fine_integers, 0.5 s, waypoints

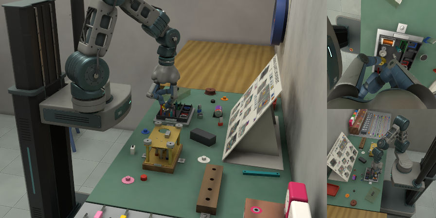R 321 93 58, -2 -1 -100, 83 -55 -1, 8, tips 0 -13 157, -23 0 98, 0 14 157, -21 0 124. Base. Camera 650 -1205 617, -23 89 -40, 97 26 2
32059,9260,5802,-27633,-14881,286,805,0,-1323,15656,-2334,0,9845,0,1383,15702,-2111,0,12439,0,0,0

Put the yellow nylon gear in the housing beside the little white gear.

31866,9209,5002,-27981,-15076,274,0,0,-1144,15568,-2341,0,9815,0,1083,15634,-2091,0,12421,-2,0,3
